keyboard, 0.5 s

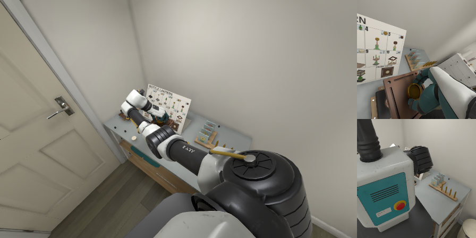R -117 588 556, 0 100 0, 99 0 14, 38, tips 15 19 124, 24 72 125, 6 73 125, -10 43 56, -22 42 50. Base. Head -41 46. Camera 1559, 0 72 69, 100 0 0

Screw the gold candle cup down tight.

> z5 thumb -4 -29 7 index 2 15 2 middle 0 15 3
